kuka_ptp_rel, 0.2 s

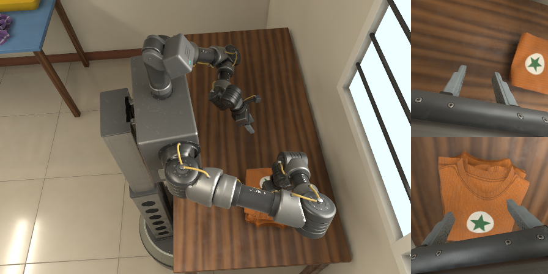R joints 87 31 -115 119 -67 -14 79, 412 -218 132, -1 1 -100, -100 -10 1, 100. L joints 52 25 -105 138 68 -109 -149, 393 98 187, 42 -16 -89, -22 -97 7, 50. Torso joints 835. Base. Camera 95 -693 1427, 6 53 -85, 98 -18 -4

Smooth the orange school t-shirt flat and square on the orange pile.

R: PTP_REL {A1 -0.91, A2 1.95, A3 -0.05, A4 -0.47, A5 0.09, A6 -0.53, A7 4.40}
